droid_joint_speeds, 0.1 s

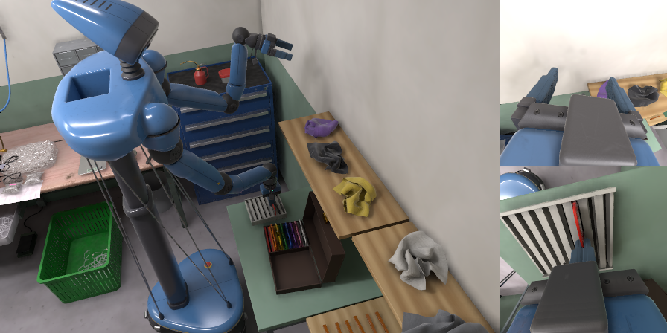R joints -31 25 47 0 -72 -57, 488 33 46, 0 0 -100, 100 -2 0, 4. L joints 13 52 116 31 -102 -7, 675 235 743, 87 -32 -37, -35 -94 0, 94. Torso joints 801. Base. Camera 167 -1257 1463, 13 74 -66, 96 -26 -9

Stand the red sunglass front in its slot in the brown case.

[0.00, -0.09, 0.28, 0.00, -0.19, 0.00, 0.95, 0.00, 0.00, 0.01, 0.00, -0.01, 0.00, 0.00, 0.000, 0.000, 0.000, 0.00]
